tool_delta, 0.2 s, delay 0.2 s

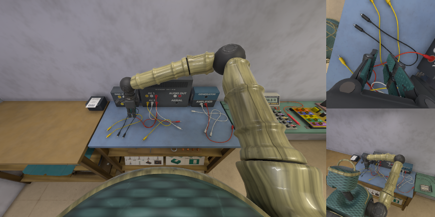R -214 566 500, -10 99 -2, -12 0 99, 26. Base. Head 0 46. Camera 682, 0 72 70, 100 0 0

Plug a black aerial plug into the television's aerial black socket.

R535455531508500426500 B500500500
